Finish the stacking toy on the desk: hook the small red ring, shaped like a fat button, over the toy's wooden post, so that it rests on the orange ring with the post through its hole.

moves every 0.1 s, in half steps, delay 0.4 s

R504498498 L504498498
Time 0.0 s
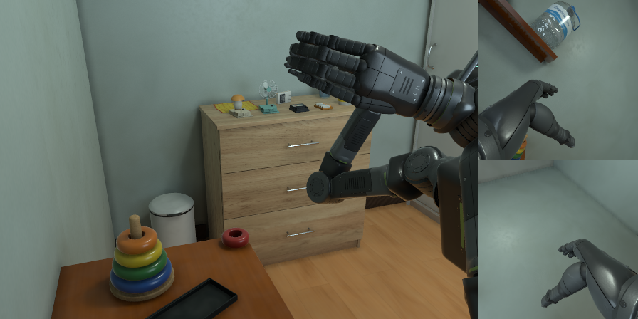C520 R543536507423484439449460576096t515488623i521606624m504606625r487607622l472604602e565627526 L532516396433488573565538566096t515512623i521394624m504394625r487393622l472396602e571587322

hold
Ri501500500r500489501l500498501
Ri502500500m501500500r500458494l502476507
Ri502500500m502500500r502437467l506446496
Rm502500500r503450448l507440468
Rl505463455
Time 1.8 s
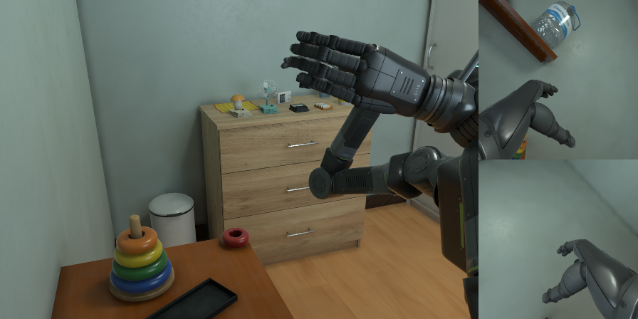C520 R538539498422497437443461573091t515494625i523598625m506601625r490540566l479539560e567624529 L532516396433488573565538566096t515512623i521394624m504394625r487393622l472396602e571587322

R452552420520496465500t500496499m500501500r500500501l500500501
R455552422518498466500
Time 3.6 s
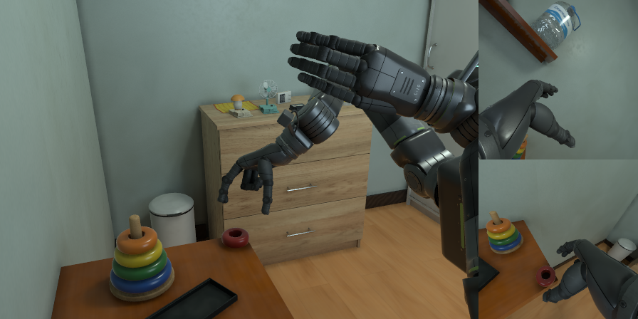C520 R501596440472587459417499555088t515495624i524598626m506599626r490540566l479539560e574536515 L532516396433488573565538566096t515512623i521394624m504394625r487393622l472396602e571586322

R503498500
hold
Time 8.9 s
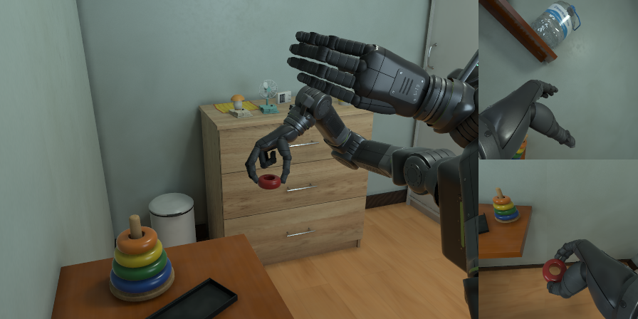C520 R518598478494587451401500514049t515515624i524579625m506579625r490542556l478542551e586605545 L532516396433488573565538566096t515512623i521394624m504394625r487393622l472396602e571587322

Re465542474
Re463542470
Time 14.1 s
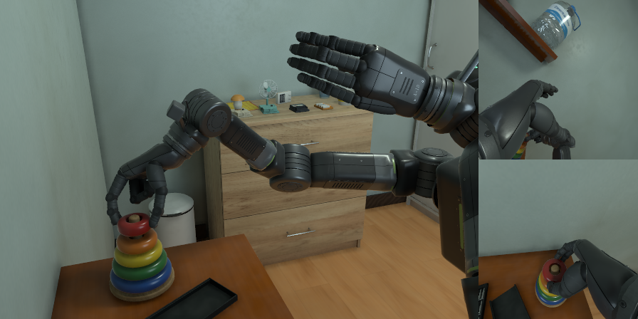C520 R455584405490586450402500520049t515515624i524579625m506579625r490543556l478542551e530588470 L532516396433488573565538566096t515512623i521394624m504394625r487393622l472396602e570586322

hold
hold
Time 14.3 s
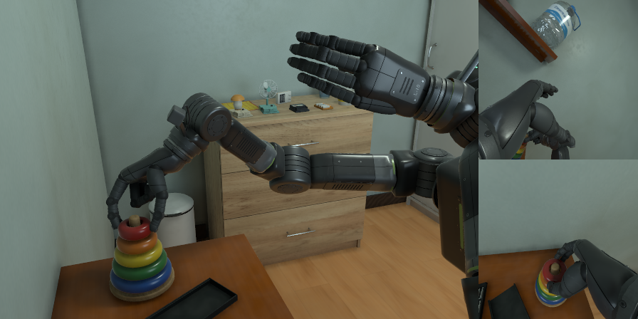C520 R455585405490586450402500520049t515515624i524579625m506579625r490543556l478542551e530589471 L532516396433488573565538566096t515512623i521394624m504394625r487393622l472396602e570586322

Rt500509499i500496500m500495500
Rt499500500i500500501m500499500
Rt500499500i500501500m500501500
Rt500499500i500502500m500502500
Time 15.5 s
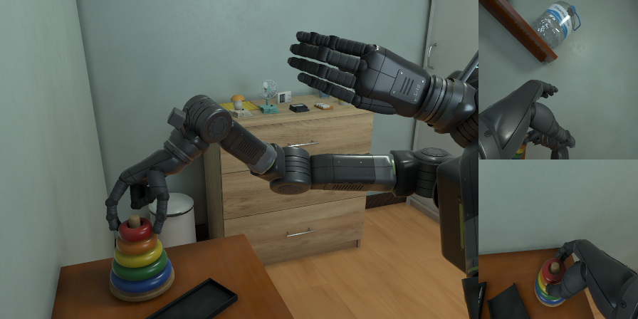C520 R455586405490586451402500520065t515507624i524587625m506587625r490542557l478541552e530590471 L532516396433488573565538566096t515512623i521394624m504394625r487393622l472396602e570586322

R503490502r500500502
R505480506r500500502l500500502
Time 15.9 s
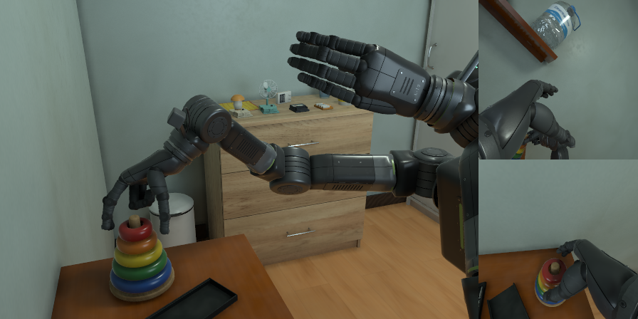C520 R455586405490586450402500520089t515495624i524599625m507599625r490541562l478540557e530590471 L532516396433488573565538566096t515512623i521394624m504394625r487393622l472396602e570586322

R542440534497500508500r500499501
R565438540497500508500r500499501
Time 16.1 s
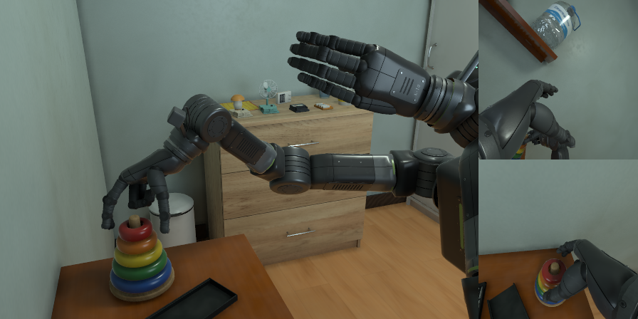C520 R455585406490586450402500520089t515495624i524599625m507599625r490541564l478539558e530590471 L532516396433488573565538566096t515512623i521394624m504394625r487393622l472396602e570586322

R585450540497500508500
R597462534497500508500e509510556
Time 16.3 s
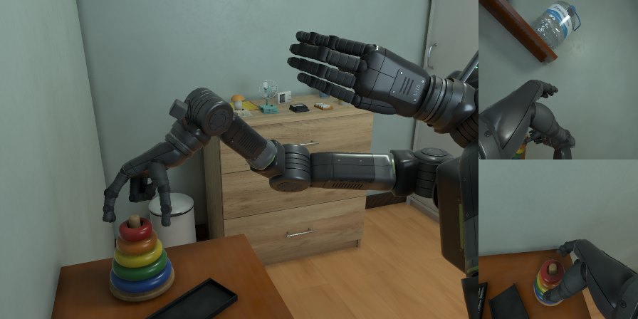C520 R456582407489586451402499520089t515495624i524599625m507599625r490541565l478539559e530588471 L532516396433488573565538566096t515512623i521394624m504394625r487393622l472396602e570586322

R597476527497500508500e509512552
R590484519498500506500
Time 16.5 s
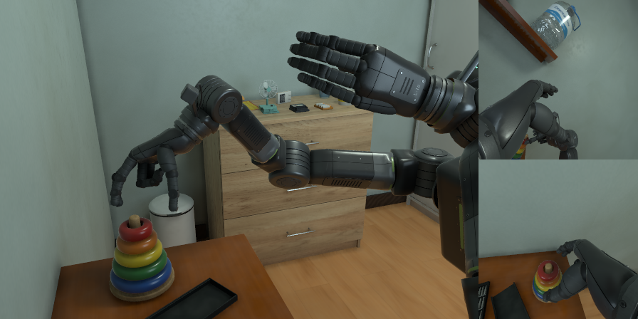C520 R460575411486585449402497521089t515495624i524599625m507599625r490541566l479539559e530587474 L532516396433488573565538566096t515512623i521394624m504394625r487393622l472396602e570586322

R573494512498498503500
R554498505499498502500
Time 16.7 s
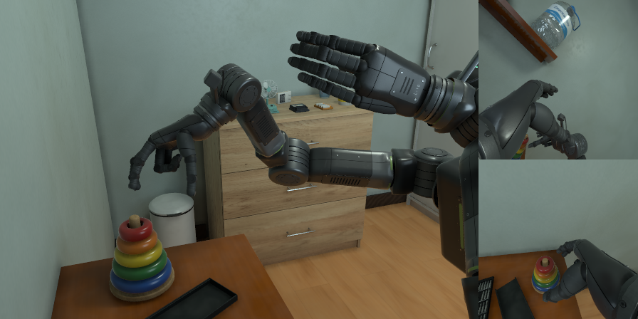C520 R469571415484584449402494521089t515495624i524599625m507599625r490540566l479539559e531588480 L532516396433488573565538566096t515512623i521394624m504394625r487393622l472396602e570586322

R534498500
R517498500
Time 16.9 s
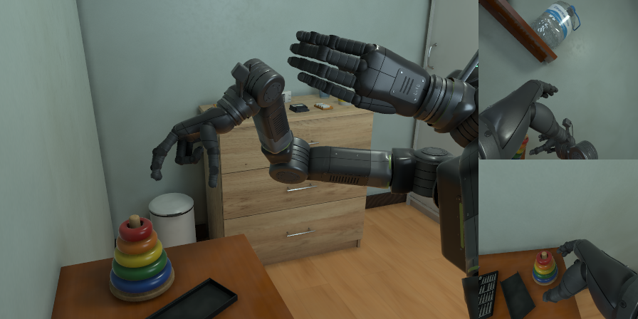C520 R478569417481583448403491521089t515495624i524599625m507599625r490540566l479539559e532589485 L532516396433488573565538566096t515512623i521394624m504394625r487393622l472396602e571586322

hold
hold
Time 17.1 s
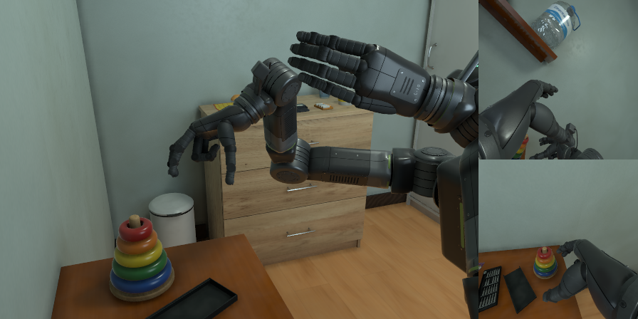C520 R484568418480582447403490521089t515495624i524599625m507599625r490540566l479539559e532590488 L532516396433488573565538566096t515512623i521394624m504394625r487393622l472396602e571586322

hold
hold
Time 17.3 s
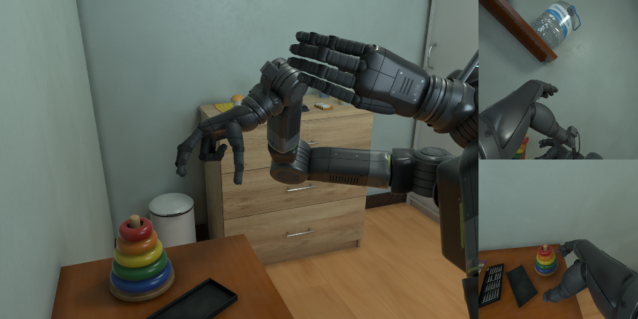C520 R487568418480582447403490521089t515495624i524599625m507599625r490540566l479539559e533591489 L532516396433488573565538566096t515512623i521394624m504394625r487393622l472396602e571586322

hold
hold
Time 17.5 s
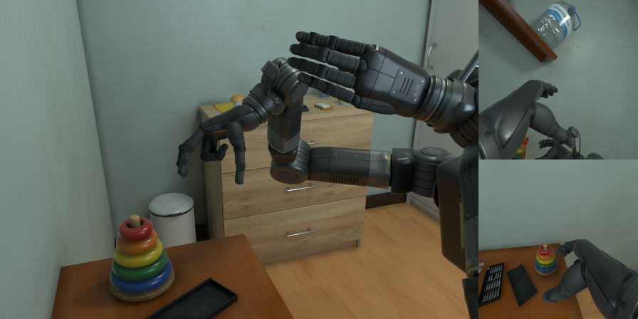C520 R487568419480582447403490521089t515495624i524599625m507599625r490540566l479539559e533591489 L532516396433488573565538566096t515512623i521394624m504394625r487393622l472396602e571586322

hold
hold
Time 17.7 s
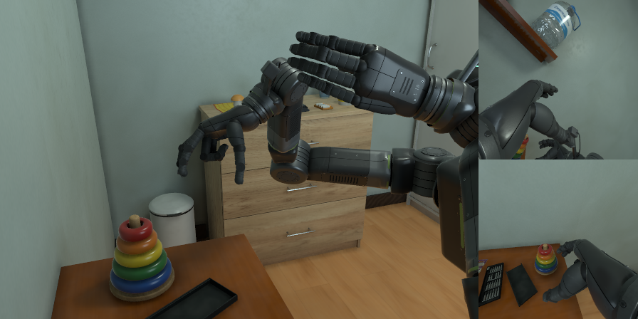C520 R487568419480582447403490521089t515495624i524599625m507599625r490540566l479539559e533591489 L532516396433488573565538566096t515512623i521394624m504394625r487393622l472396602e571586322

hold
hold
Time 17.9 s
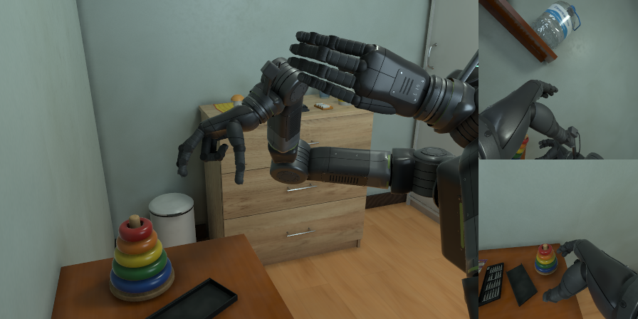C520 R487568419480582447403490521089t515495624i524599625m507599625r490540566l479539559e533591489 L532516396433488573565538566096t515512623i521394624m504394625r487393622l472396602e571586322

hold
hold
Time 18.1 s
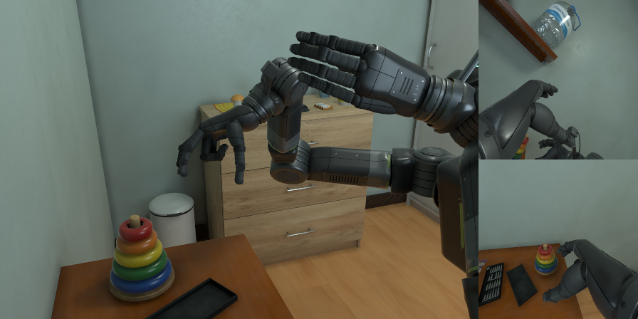C520 R487568419480582447403490521089t515495624i524599625m507599625r490540566l479539559e533591489 L532516396433488573565538566096t515512623i521394624m504394625r487393622l472396602e571586322

done
